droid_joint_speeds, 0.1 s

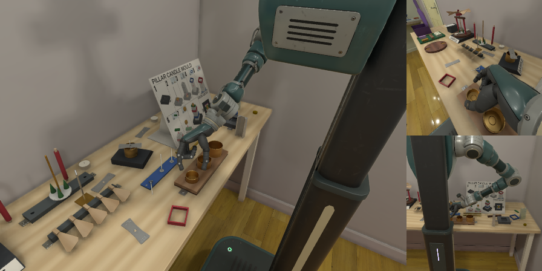R joints 39 49 -105 108 -23 -9 114, 263 14 66, -35 54 -77, 84 54 0, 35, tips 15 13 125, 15 81 126, 6 44 74, -10 40 65, -22 39 59. Torso joints 784. Base. Camera 0 478 530, 38 -75 -55, -87 -48 5

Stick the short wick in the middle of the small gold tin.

[0.02, 0.00, -0.01, 0.00, 0.01, 0.00, 0.00, 0.63, 0.000, 0.000, 0.000, 0.000, 0.000, 0.000, 0.000, 0.000, 0.000, 0.000, 0.000, 0.000, 0.000, 0.000, 0.000, 0.000, 0.000, 0.000, 0.00]
